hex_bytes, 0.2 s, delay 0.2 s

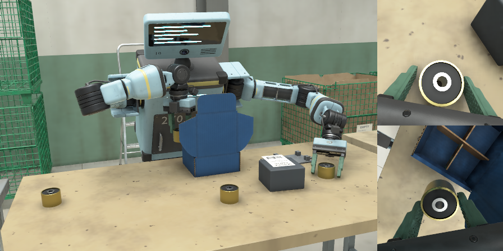R -40 338 1317, 1 100 1, 87 -1 -49, 58. L 471 484 1230, -30 77 -57, -88 -1 47, 76. Base. Camera 501, -1 24 97, 100 3 0

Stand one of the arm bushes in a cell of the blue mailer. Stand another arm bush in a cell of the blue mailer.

800800800800800800BB38878097248008008003B7800800800
